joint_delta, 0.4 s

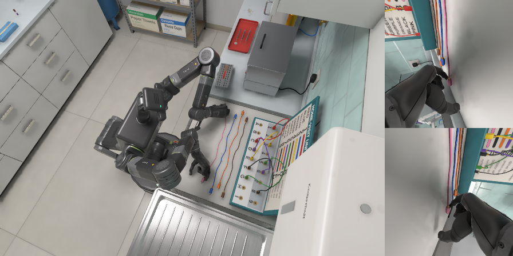R joints 144 7 -118 122 -95 107 -99, 439 -142 18, -2 -82 -57, 100 1 -5, 48, tips 15 4 124, 15 90 125, 6 44 74, -10 40 66, -21 39 60. L joints 145 38 -125 140 66 -111 71, 427 292 16, -3 82 -57, -100 0 6, 47, tips 15 -4 124, 15 -90 125, 7 -43 74, -10 -40 66, -22 -39 60. Torso joints 114. Base. Camera 589 -397 1222, -21 38 -90, 93 36 -7

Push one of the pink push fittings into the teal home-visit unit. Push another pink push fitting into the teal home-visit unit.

R500504489464523496481495t500503496i500495493m500500500r499500500l500501500 L511484485451541511494495t500497495i500504493m499500500r500501500l501499500 B500500500
